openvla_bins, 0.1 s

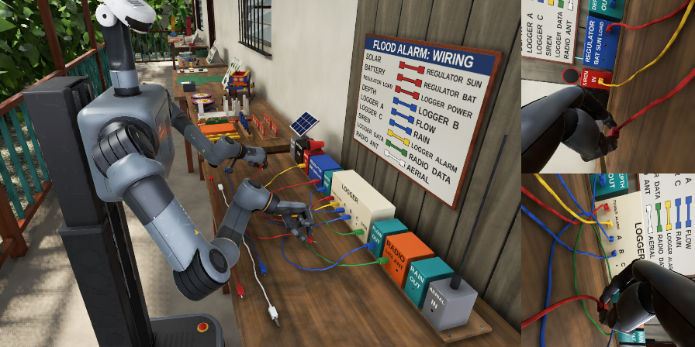R 142 188 1014, 48 87 -10, 83 -41 38, 1, tips 14 34 123, 24 58 125, 6 45 63, -14 43 57. L 2 -35 1459, 20 36 91, -98 14 15, 1, tips 14 -34 123, 24 -58 125, 6 -45 64, -14 -43 57. Base. Camera 1499, -1 -89 -45

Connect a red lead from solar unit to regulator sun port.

129 119 145 127 116 123 0 128 128 128 128 128 128 128 128 128 128 128 128 134 123 135 129 139 134 0 128 128 128 128 128 128 128 128 128 128 128 128 128 128 128
